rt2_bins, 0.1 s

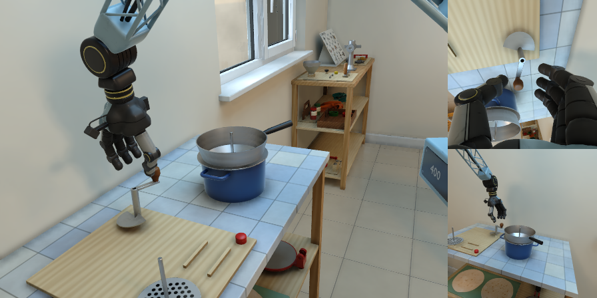R 780 -234 171, 3 -21 -98, 83 -54 14, 58, tips 0 -42 176, 30 39 178, 0 39 178, -30 39 178. Camera 463 507 520, 12 -91 -39, -99 -10 -7

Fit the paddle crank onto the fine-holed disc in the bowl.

0 131 130 126 127 128 130 158 128 128 128 128 128 128 128 128 128 128 128 128
